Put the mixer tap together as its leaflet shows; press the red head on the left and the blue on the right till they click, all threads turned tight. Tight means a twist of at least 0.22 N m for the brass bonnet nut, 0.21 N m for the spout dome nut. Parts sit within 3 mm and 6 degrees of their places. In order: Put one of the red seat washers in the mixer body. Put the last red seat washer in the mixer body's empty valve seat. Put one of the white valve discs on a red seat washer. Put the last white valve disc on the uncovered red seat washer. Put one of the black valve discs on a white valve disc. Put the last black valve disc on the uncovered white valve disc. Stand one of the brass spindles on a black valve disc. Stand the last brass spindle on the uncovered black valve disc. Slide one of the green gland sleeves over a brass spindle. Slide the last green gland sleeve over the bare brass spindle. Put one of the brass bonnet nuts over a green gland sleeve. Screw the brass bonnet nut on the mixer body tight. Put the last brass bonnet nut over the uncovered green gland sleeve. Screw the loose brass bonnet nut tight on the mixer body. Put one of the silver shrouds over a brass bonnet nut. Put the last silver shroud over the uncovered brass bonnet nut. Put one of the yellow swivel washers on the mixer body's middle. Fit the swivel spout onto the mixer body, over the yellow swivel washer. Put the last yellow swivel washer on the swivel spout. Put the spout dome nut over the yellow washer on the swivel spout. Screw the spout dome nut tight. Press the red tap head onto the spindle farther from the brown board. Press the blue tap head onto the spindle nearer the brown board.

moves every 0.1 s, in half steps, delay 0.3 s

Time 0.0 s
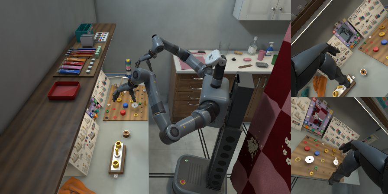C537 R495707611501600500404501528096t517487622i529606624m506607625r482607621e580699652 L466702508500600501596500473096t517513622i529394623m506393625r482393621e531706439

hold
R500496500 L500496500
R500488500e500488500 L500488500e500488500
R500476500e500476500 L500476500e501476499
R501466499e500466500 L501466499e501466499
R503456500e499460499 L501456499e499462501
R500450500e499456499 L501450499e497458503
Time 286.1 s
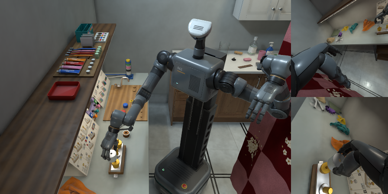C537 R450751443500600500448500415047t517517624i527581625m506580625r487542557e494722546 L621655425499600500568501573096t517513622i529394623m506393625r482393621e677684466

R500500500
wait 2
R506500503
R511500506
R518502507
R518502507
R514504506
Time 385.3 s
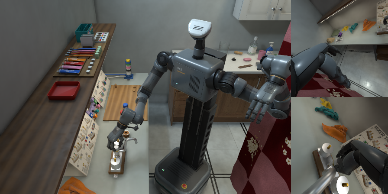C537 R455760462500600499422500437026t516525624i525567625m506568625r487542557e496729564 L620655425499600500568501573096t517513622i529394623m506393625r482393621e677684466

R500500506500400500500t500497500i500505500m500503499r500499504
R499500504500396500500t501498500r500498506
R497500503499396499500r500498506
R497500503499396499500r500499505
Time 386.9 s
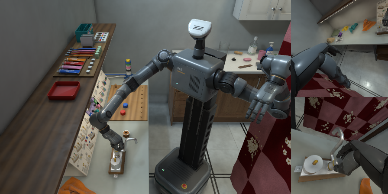C537 R454760464500600500582500443024t517525623i525566624m506567624r487540564e473703551 L620655425499600500568500573096t517513622i529394623m506393625r482393621e677684466

R501500499499608501500t502517495m500491497r500500497
R503500497500608500500m500490497
R503498497500606500500r500501497e556556518
R500498497499606501500
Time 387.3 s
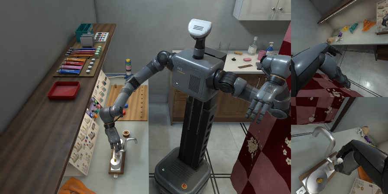C537 R454760463500600501529501404024t516527623i525566624m506568625r487540561e475711566 L621655426499600500568501573096t517513622i529394623m506393625r482393621e677684466

R500498497499606501500
R500498497500600500500r500501499
R501498499501564501500
R500498500501524501500
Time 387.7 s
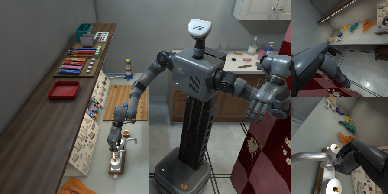C537 R455760463501600500444500417024t516527623i525566624m506568625r487541558e489725569 L621655425499600500568500573096t517513622i529394623m506393625r482393621e677684466

R501498501
Rt503514497i500494499m500491497r500501499
Rt502508498i500497499m500494498
R501498501500502500500t500503499i500499499m500498499r500499500
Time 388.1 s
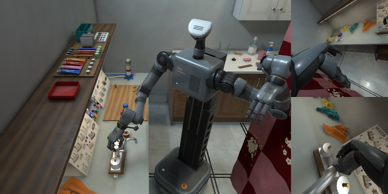C537 R455760462500600500423500436023t516527623i525566624m506568625r487542557e494728565 L621655425499600500568500573096t517513622i529394623m506393625r482393621e677684466

R501498501500504500500t499500500i500500499m500501500r500499501
Rt499499500i500501500m500501500
R500500500500490500500t500498500i500501500m500501500
R500500503500454500500t500498500i500502501m500502500
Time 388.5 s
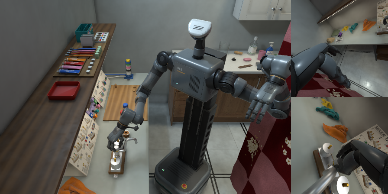C537 R455760462500600500422500437026t516526623i525567624m506570625r487542557e494728565 L621655425499600500568501573096t517513622i529394623m506393625r482393621e677684466

R500500503501416501500t500496500i500503500m500503500
R499500504500400500500t500497500
R499500504500396500500i500502500r500499502
R500500503500396500500i500502500m500500499r500499505
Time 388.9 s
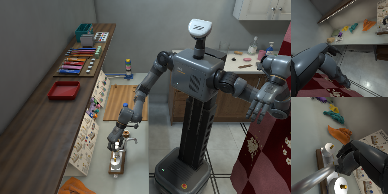C537 R455760463500600501446500416031t516523623i526569625m506572625r487542557e489725569 L621655425499600500568501573096t517513622i529394623m506393625r482393621e677684466

R499500501499396499500t501499500r500499505
R497498500499396499500r500499506
R497496500499396499500t501502500i500498500m500497500r500499505
R497498500500396497500t500504500i499493500m500492500
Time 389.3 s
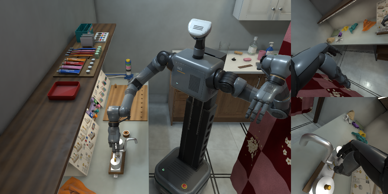C537 R455761463499600501510501401034t516522623i526571624m506573625r487541561e479716572 L620655426499600500568501573096t517513622i529394623m506393625r482393621e677684466

R497498500500402497500i500496500m500495500r500500502
R500496500500436500500t500504500i500496500m500495500
R501498501500472500500t500499500i500501500m500499500
R501498501500490500500t500507499i500497500m500497499r500500499
